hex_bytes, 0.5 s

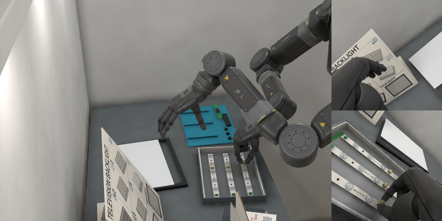R 208 991 1538, -6 100 4, -100 -6 -1, 0, tips 17 36 124, 16 57 125, 7 45 63, -10 43 56, -22 42 51. L 11 773 1381, 0 100 0, 100 0 9, 96, tips 15 12 123, 21 -106 124, 4 -106 125, -13 -107 122, -28 -104 102. Base. Camera 1827, -2 46 89, 100 5 0

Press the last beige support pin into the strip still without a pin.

80C7EA82A7E881E802FEC80182A7E58157CA7D8800800800800800800800800800800800800800800800000800800800800800800800800800800800800800800800800800800
